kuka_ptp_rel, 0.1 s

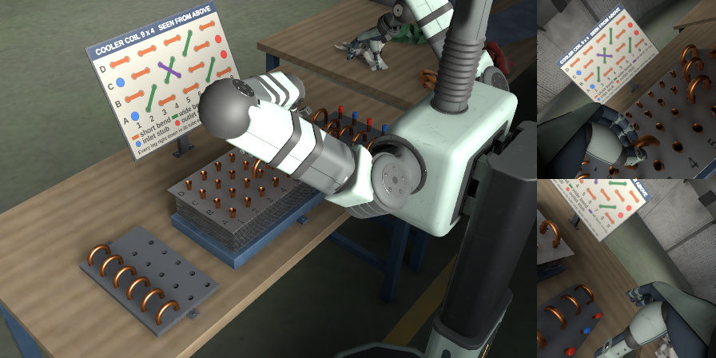R joints 140 -7 -61 116 -60 0 -15, 466 -378 1116, 0 1 -100, 100 1 0, 81, tips 13 -10 103, 18 89 104, 3 90 105, -11 90 102. L joints 139 41 57 140 58 14 8, 419 133 1088, 0 -18 -98, -100 1 0, 7, tips 11 -15 106, 18 -34 97, 4 -34 94, -8 -27 57. Torso joints 802. Base. Camera -271 883 1838, 51 -59 -63, -75 -66 0

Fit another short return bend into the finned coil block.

R: PTP_REL {A1 -0.04, A2 0.00, A3 0.03, A4 0.01, A5 0.02, A6 0.06, A7 -0.01}
L: PTP_REL {A1 -1.68, A2 -5.61, A3 2.40, A4 -1.35, A5 1.16, A6 0.36, A7 4.93}
L: GRIP(0.0)
